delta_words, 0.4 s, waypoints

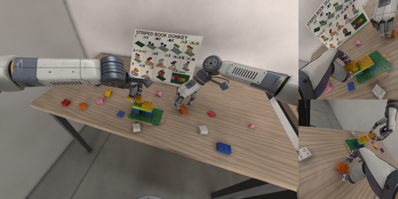R 175 453 403, 0 100 0, -95 0 -31, 48, tips 15 15 124, 23 78 125, 6 78 125, -10 40 66, -21 39 60. L -60 387 392, 0 100 -1, -31 -1 -95, 26, tips 15 -26 124, 24 -67 125, 6 -67 125, -10 -42 56, -22 -42 51. Base. Head -2 46. Camera 1246, 0 71 70, 100 0 0

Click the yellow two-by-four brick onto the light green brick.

R right 0 open 1t500500500r500500500l500500500 L down 14 tipaway 1 close 14t503470489i498516495m500515495r500500500l501500500 B500500500
